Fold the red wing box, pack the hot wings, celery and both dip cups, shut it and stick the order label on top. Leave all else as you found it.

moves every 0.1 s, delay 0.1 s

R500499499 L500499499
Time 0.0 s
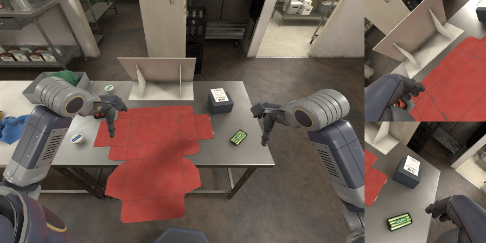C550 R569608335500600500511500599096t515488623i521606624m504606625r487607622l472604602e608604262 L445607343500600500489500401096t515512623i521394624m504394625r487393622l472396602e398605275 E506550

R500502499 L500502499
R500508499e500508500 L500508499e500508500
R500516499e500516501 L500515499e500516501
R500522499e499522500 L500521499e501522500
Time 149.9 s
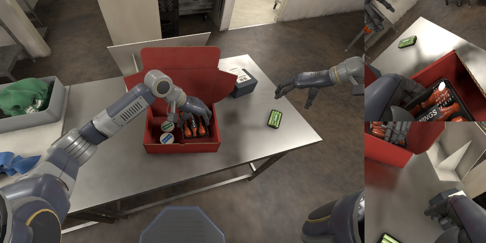C555 R606613355500600500414500550093t515493624i520600626m504600625r488601622l472601604e621574269 L512634340500600500401500486096t515513623i521397625m504401626r487400622l472401605e424604298 E500555

L499518499
L499512499
L499509499
L499505499t499475505i499509502r500505501l500501500
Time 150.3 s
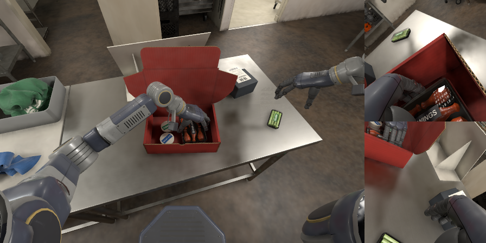C555 R606613355500600500414500550093t515493624i520600626m504600625r488601622l472601604e621574269 L512642340500600500401500486096t515513623i521397625m504401626r488400622l472395602e425606295 E500555

hold
hold
L499499500500500500500t500475505r500504501l500497498
hold
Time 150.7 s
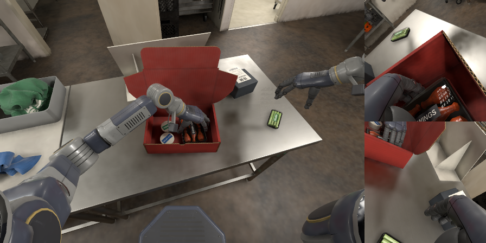C555 R607613355500600500414500550093t515493624i520600626m504600625r488601622l472601604e621574270 L512642341501600500401501486096t514512623i520398625m504401626r488400622l472397602e425607295 E500555

hold
hold
L499499499
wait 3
Lt499477504
Lt499489503i500504501m500506500r500502500
Lt500501500i500499500m500499500r500499500
Lt500502499i500498500m500498500r500498500l500498499
Lt500502499i500498499m500497500r500497500l500497498
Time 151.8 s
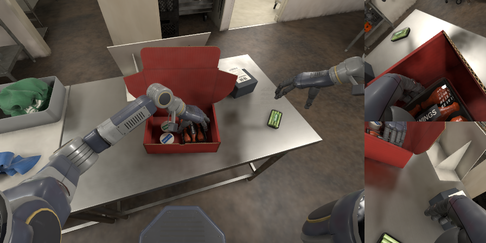C555 R606613355500600500414500550093t515493624i520600626m504600625r488601622l472601604e621574269 L512642341501600500401501486096t515514622i520396625m504400626r487399622l472394601e425606295 E500555

Lt500502499i500498499m500496500r500496500l500496497
L499500499t500505497i500494497m500492498r500493498l500495496
Lt500505497i501493496m500493498r500493498l500497498
Lt500503498i501492495m500495498r500495498l500501501
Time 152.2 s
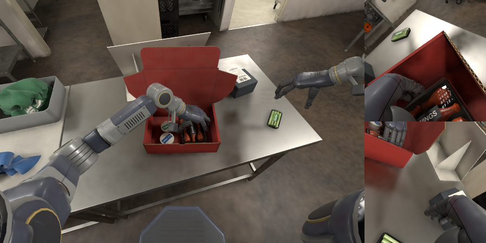C555 R606613355500600500414500550093t515493624i520600626m504600625r488601622l472601604e621574270 L512642341501600500401501486096t515520619i520393624m504392624r487392621l472388596e425606295 E500555

Lt500497501i501493495r500497499l500504503
Lt500496502i500498498
Li500501501
Lt500499500
